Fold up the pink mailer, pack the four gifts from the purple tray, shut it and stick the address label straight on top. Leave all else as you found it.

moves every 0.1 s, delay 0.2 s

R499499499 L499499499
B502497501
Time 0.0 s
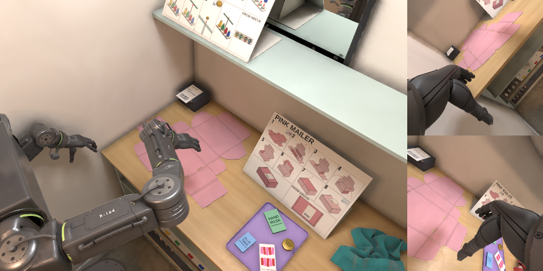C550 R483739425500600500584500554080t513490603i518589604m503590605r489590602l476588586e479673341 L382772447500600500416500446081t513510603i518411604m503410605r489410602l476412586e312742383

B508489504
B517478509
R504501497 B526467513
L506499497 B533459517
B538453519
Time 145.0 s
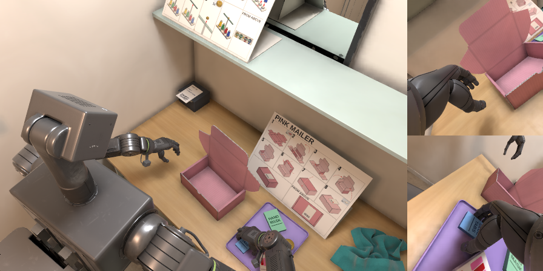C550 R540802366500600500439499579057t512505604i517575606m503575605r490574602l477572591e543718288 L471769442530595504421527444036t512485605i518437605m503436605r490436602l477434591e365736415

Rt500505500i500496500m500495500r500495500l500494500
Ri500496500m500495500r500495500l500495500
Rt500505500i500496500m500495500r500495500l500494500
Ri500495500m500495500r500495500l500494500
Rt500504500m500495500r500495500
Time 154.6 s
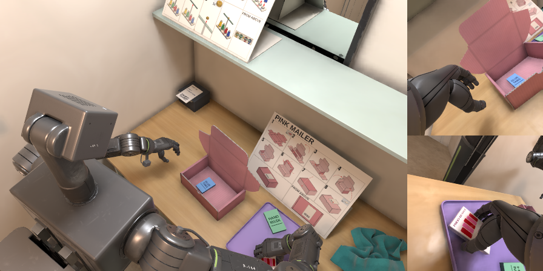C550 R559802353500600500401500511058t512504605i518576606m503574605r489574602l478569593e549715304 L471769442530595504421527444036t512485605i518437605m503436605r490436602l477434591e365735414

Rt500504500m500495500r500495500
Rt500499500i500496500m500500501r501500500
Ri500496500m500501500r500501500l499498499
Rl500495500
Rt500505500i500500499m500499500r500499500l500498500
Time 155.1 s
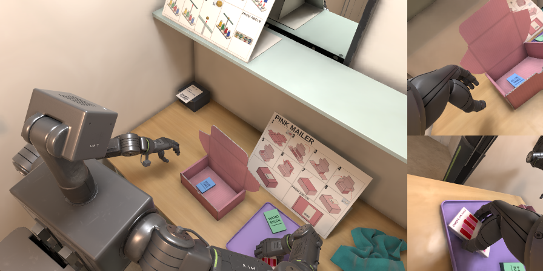C550 R559802353500600500401500511054t513504605i518571606m503572605r490571602l477569591e549715304 L471769442530595504421527444036t512485605i518437605m503436605r490436602l477434591e365735414

Rt500511500i500498500m500497500
Rt501514500i500495500m500496500
Ri500493500r500498500
R499493499i500492499m500494499
R500482499t500511499
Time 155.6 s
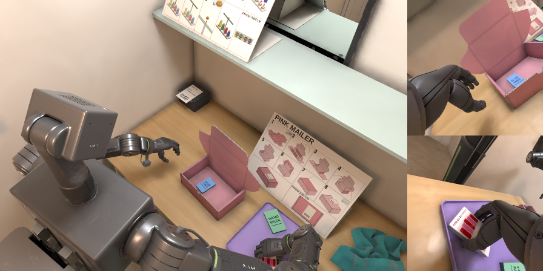C550 R559802353500600500401500511052t513507605i518572605m503572605r489571602l477568591e549715304 L471769442530595504421527444036t512485605i518437605m503436605r490436602l477434591e365735414

R499465500i500493500e509479486
R499450501m500496500r500498500e513467483
R491447512500503500500e512468487
R479455530500508500500
R462467555500516501500
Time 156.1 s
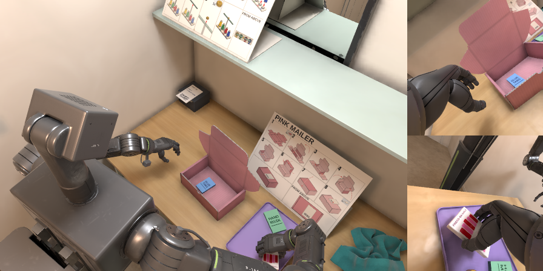C550 R559788353501600500401501511051t513506605i518571605m503571605r489570602l477568591e552706299 L471769442530595504421527444036t512485605i518437605m503436605r490436602l477434591e365735414

R448477578500522501500
R440483589500527501500
R439489591500528500500
R442493584501529500500
R444497575501528500500
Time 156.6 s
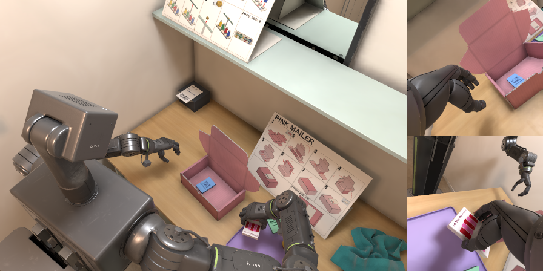C550 R540779383500600499408501540051t513506605i518571605m503571605r489570602l477568591e552708309 L471769442530595504421527444036t512485605i518437605m503436605r490436602l477434591e365735414

R445500567502528500500e489514543
R446502562502529500500t499512499e487512544
R455502550502524500500
R471501531502516500500
R487500513501507500500
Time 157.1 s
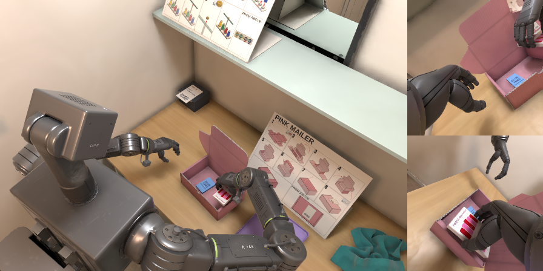C550 R519779411500600499431501572051t513506605i518571605m503571605r489570602l477568591e548714327 L471769442530595504421527444036t512485605i518437605m503436605r490436602l477434591e365735414

hold
hold
hold
hold
hold
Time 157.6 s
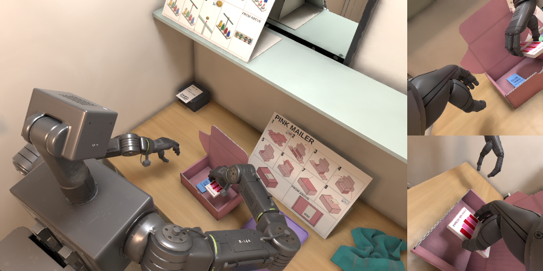C550 R516779415500600500436500576051t512506604i518571605m503571605r489570602l477568591e547714329 L471769442530595504421527444036t512485605i518437605m503436605r490436602l477434591e365735414

R499520500
R499540500
R499556499
R499557499
R499546498
R499532498
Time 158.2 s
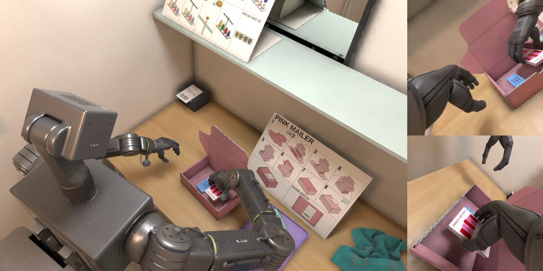C550 R516794415500600499435500576051t512506604i518571605m503571605r489570602l477568591e542722332 L471769442530595504421527444036t512485605i518437605m503436605r490436602l477434591e365735414

R499516498
hold
R500501499
R500500499
hold
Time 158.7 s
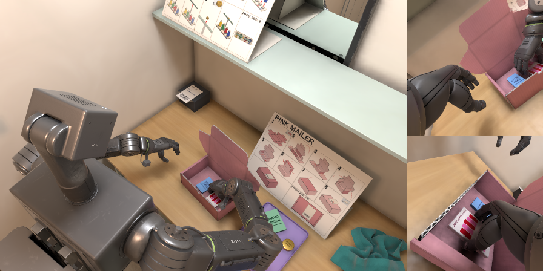C550 R515802415500600500436500576051t512506604i518571605m503571605r489570602l477568591e539726333 L471769442530595504421527444036t512485605i518437605m503436605r490436602l477434591e365735414

hold
Rt500506500i500497500m500498500r500499500
Rt500501500i500500501m500500501r500500501
Rt500499500i500501500m500501500r500501500l500501500
Rt500499500i500502500m500502500r500502500l500502500
Rt500498500i500502500m500503500r500503499l500503500
Rt500497500i500503500m500504500r500504500l500504500
Rt500494500i500507500m500510500r500508500l500508499
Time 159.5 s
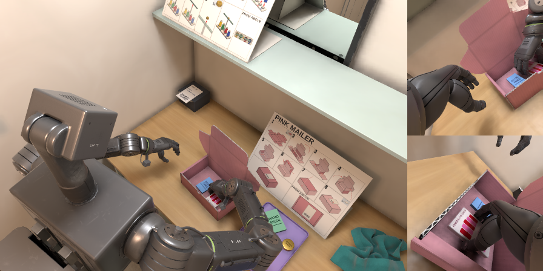C550 R516802415500600500436500576055t513504604i518572606m503571605r489572603l477569591e539726333 L471769442530595504421527444036t512485605i518437605m503436605r490436602l477434591e365735414

Rt500495500m500510500l500508499
Rt500497500m500510499
hold
R499485499m500502500l500502499
R500458500m500497500e518479495
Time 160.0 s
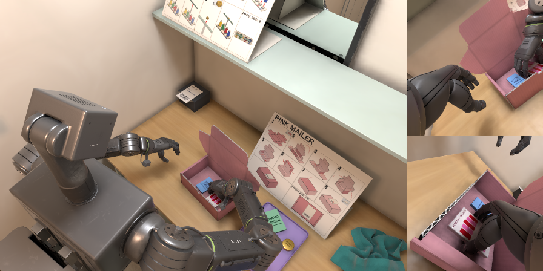C550 R516802415500600500436500576070t512499604i518580606m503582605r489580602l477579590e539726333 L471769442530595504421527444036t512485605i518437605m503436605r490436602l477434591e365735414

R500440499e524471492
R501439499m500497500e522471492
R506454490500507500500e519477483
R517469476500520501500
R532481457500537501500
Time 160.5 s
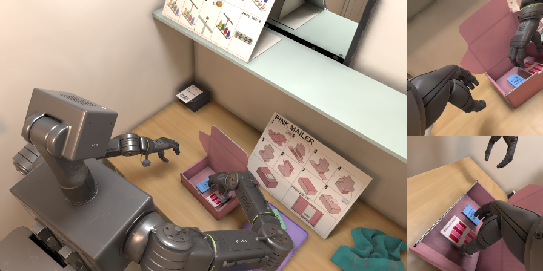C550 R516783415500600500437500577068t512499604i518580606m503580605r489580602l478578590e546716329 L471769442530595504421527444036t512485605i518437605m503436605r490436602l477434591e365735414

R546488440500551501500
R555492432500557500500
R558496433500555500500
R559501440500550500500
R562506448500545500500
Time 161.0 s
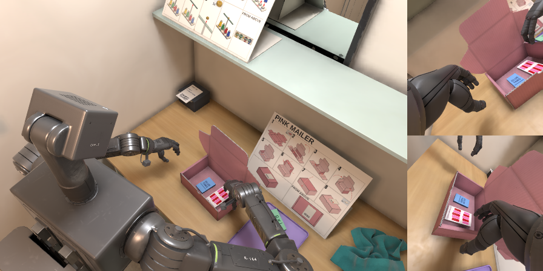C550 R531778395500600500489500599068t512499604i518580606m503580605r489580602l478578590e551710300 L471769442530595504421527445036t512485605i518437605m503436605r490436602l477434591e365735414

R566511454500541500500
R572516458500538499500
R577520462499535499500
R581525465499533499500
R569522472499526499500
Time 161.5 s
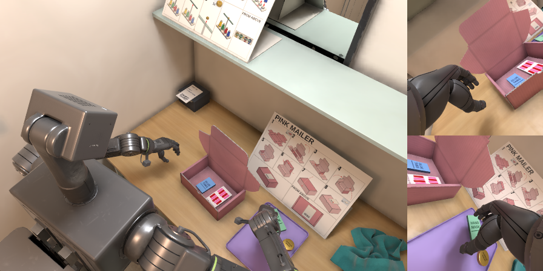C550 R558781375499600501549500587068t512499604i518580606m503580605r489580602l478578590e549705285 L471769442530595504421527444036t512485605i518437605m503436605r490436602l477434591e365735415

R544515482500516499500
hold
hold
hold
hold
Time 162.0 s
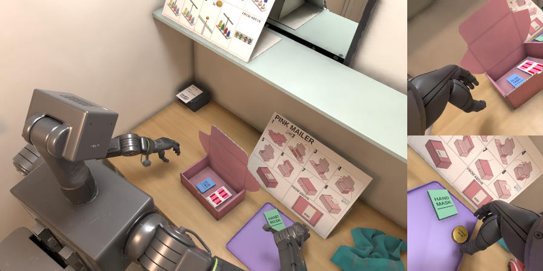C550 R579788366500600500571500571068t512499604i518580606m503580605r489580602l478578590e548706285 L471769442530595504421527444036t512485605i518437605m503436605r490436602l477434591e365735414

R497512500t500503500i500499499m500497500r500498500l499500500
R494524501i500501500m500499501r500497500
R494531501t500508500i500498500m500497500e496518511
R495530500t500501500i500499500m500499500
R497524500t500504500i500496500m500498500
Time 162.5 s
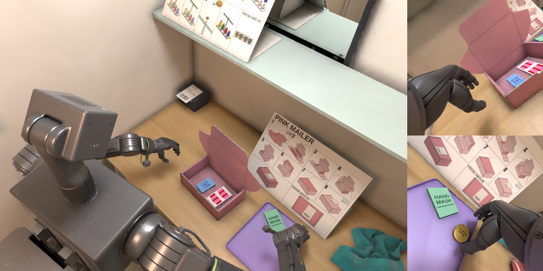C550 R578793366500600500571500570065t513501604i518580605m503579605r489578602l477577591e547710287 L471769442530595504421527444036t512485605i518437605m503436605r490436602l477434591e365735414

R498519499t500498500i500498500
R498512499
hold
hold
hold
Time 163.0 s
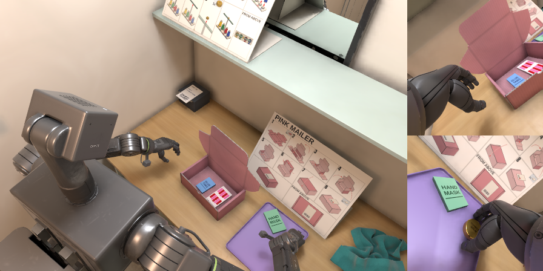C550 R578802366500600500571500571061t512503605i518576606m503577605r489577602l477577591e546714290 L471769442530595504421527444036t512485605i518437605m503436605r490436602l477434591e365735415

Rt500505500i500496500m500495500r500496500l500495501
Rl500495501
Ri500496500r500496500l500495500
Rt500504500i500496500m500495500r500496500l499499499
Rt500504500i500496500m500495500r500495500l499501499
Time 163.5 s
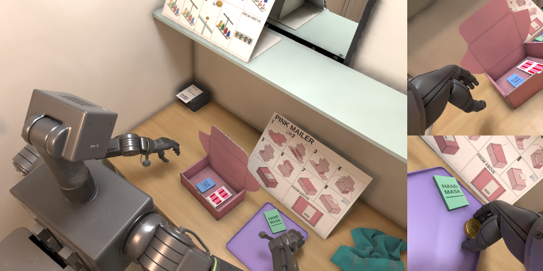C550 R578802366500600500571500570054t513507605i518573606m503574605r489574602l478570593e546714290 L471769442530595504421527444036t512485605i518437605m503436605r490436602l477434591e365736415

Rt500504500i500496500m500495500l499502498
Rt500504500i500495500m500495500r500495500
Rt500504500m500495500r500495500
Rt500504500i500495500m500495500r500495500l500498499
Rt500504500i500495500m500495500r500495500l500495500
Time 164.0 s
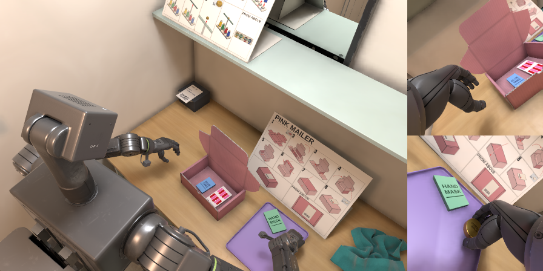C550 R577802366500600500571500570043t513511605i518568606m503567605r489567602l477570592e546714290 L471769442530595504421527444036t512485605i518437605m503436605r490436602l477434591e365736415

Rt500504500i500495500m500495500r500495500l500494500
Rt500499500i500495500m500501500r500494500l500494500
Ri500494500m500501500r500494500l500495500
Rt500504500i500498500m500499500r500498500l500496500
Rt501510499i500497499m500497499
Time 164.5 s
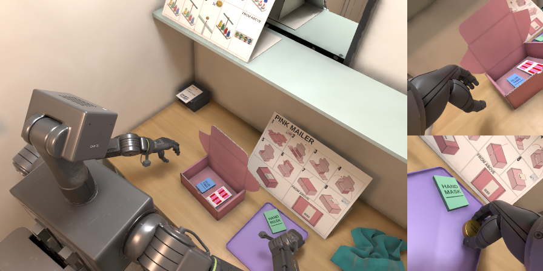C550 R578802366500600500571500570040t513511605i518563606m503565605r489558603l477562592e546714290 L471769442530595504421527444036t512485605i518437605m503436605r490436602l477434591e365736415

Rt501515498i500495499m500495499
R499494500i500494499
R499483500i500492499m500495499r500499500l500499500
R500466500
R499450500m501494499
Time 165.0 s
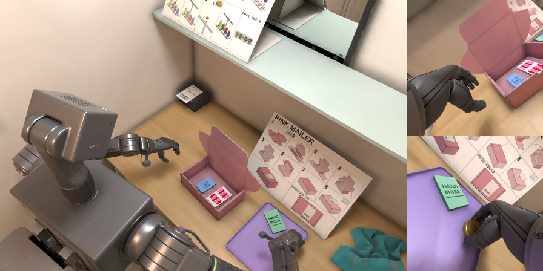C550 R577800366500600500571500570037t513514605i518564606m503565605r489558603l477560592e546714289 L471769442530595504421527444036t512485605i518437605m503436605r490436602l477434591e365736415

R488447504500499500500
R469455512500496500500
R443468524500492501500
R420477537500489501500
R407484547500486500500e496529528
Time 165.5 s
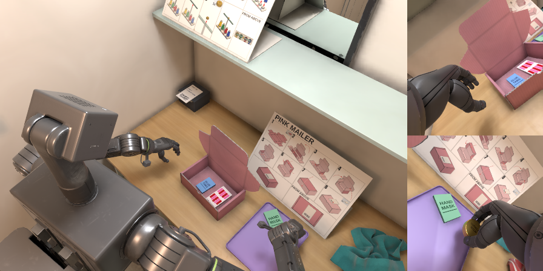C550 R570782369500600500569500573037t513514605i518563606m504564605r489557602l477559592e549705285 L471769442530595505421527444036t512485605i518437605m503436605r490436602l477434591e365736415

R405488555500485500500e493540542
R415492559500486500500e490543553
R428495560500487501500e486541559
R439498561500489501500e483536562
R446499561500489500500e481529563
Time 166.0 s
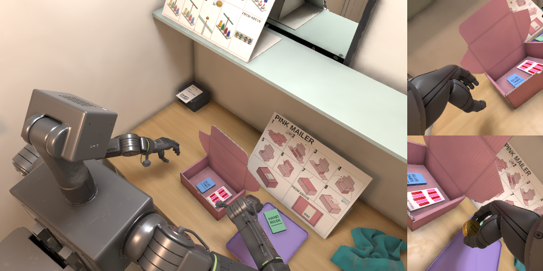C550 R534778392500600500553500585037t513514605i518563606m504564605r489557602l477559592e546720301 L471769442530595504421527444036t512485605i518437605m503436605r490436602l477434591e365736415

R449500561500490500500
R451499561501490500500
R452500562501490500500
R453501562501490500500
R462501551501492500500e473504553
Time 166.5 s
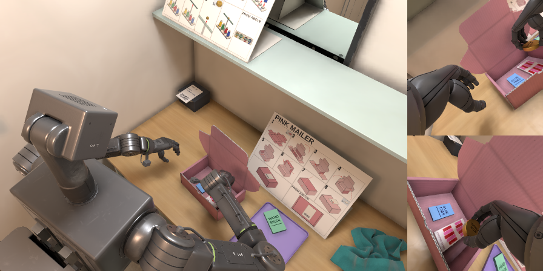C550 R514778418500600499540501592037t513514605i518563606m504564605r489557602l477559592e536730328 L471769442530595505421527444036t512485605i518437605m503436605r490436602l477434591e365735414

R476501532
hold
hold
hold
hold
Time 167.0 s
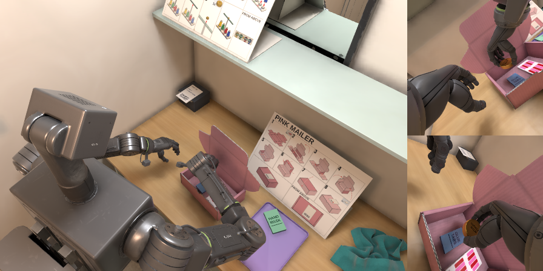C550 R504779432500600500534500594037t513514605i518563606m504564605r489557602l477559592e529731342 L471769443530595504422527444036t512485605i518437605m503436605r490436602l477434591e365736414

hold
hold
hold
R501499498
hold
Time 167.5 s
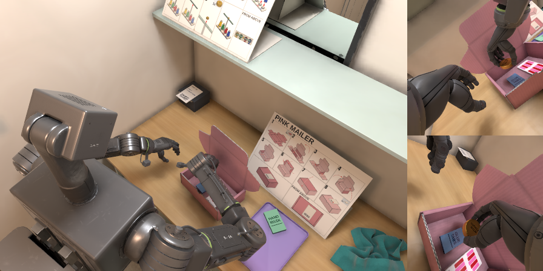C550 R504779432500600500534500594037t513514605i518563606m504564605r489557602l477559592e529731341 L471769443530595504422527444036t512485605i518437605m503436605r490436602l477434591e365736414

hold
hold
hold
R499519500
R499537500
R498551500
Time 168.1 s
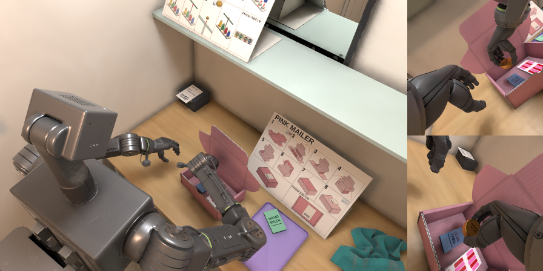C550 R504780432500600500534500594037t513514605i518563606m504564605r489557602l477559592e529731341 L471769443530595504422527444036t512485605i518437605m503436605r490436602l477434591e365736414

R499550499
R499540498
R500528498
R499515498
hold
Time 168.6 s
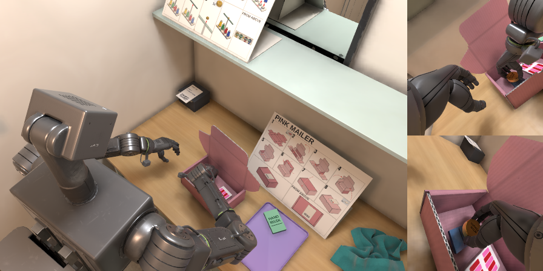C550 R504798432500600500534500594037t513514605i518563606m504564605r489557602l477559592e523737341 L471769443530595504422527444036t512485605i518437605m503436605r490436602l477434591e365736414

hold
hold
Rt501510498i499494499m500496499
Rt500503500i500498500m500499500
Rt500499500i500501500m500501500r500501500l500501500
Rt500499500i500502500m500502500r500502500l500502500
